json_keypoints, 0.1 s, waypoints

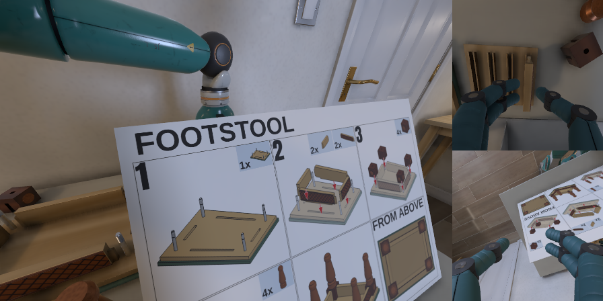R 354 -303 1112, 0 0 -100, 0 100 0, 51, tips 0 -35 145, 12 33 146, -12 33 146. L 532 24 856, 0 0 -100, 34 -94 0, 22, tips 0 20 145, 12 -19 146, -12 -19 146. Base. Head 0 28. Camera 199 0 1067, 88 0 -47, 0 -100 0
{"right": {"points": [354.0, -302.2, 1232.1, 354.1, -338.4, 1112.3, 354.2, -267.1, 1111.9], "thumb": [0.0, -35.0, 145.4], "index": [11.5, 33.3, 146.4], "middle": [-11.5, 33.3, 146.4]}, "left": {"points": [531.3, 23.7, 975.8, 539.0, 4.1, 855.9, 524.6, 43.5, 855.8], "thumb": [0.0, 20.1, 145.0], "index": [11.5, -18.9, 146.4], "middle": [-11.5, -18.8, 146.5]}, "base": [0.0, 0.0, 0.000], "head": [0.001, 0.489]}

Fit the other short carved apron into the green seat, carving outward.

{"right": {"points": [354.6, -302.7, 1232.4, 354.6, -338.3, 1112.4, 354.6, -267.3, 1112.4], "thumb": [0.0, -35.5, 145.4], "index": [11.5, 33.7, 146.5], "middle": [-11.5, 33.7, 146.5]}, "left": {"points": [530.7, 24.2, 970.3, 538.7, 4.4, 850.4, 524.6, 42.9, 850.1], "thumb": [0.0, 20.2, 145.0], "index": [11.5, -19.0, 146.3], "middle": [-11.5, -18.5, 146.4]}, "base": [-0.4, 0.2, 0.000]}
